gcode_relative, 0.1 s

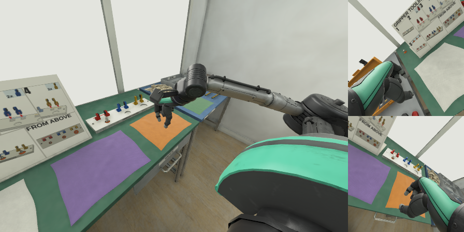R 421 -271 990, 0 -1 -100, 100 0 0, 15, tips 15 26 124, 15 69 125, 6 43 74, -10 41 66, -21 39 60. L 369 422 1022, 0 0 -100, -100 -9 0, 23, tips 15 -20 125, 15 -73 126, 7 -43 74, -10 -40 66, -21 -39 60. Base. Head -40 29. Camera 142 -58 1275, 58 -57 -58, -64 -76 11

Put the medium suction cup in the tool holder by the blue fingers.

T1 G91 G1 X0.0 Y0.0 Z0.0 A0.0 B0.0 C0.0 S15.2
T2 G91 G1 X-0.4 Y0.2 Z-0.2 A0.0 B0.0 C0.0 S23.1
M100 (base) 1.2 14.1 -3.5
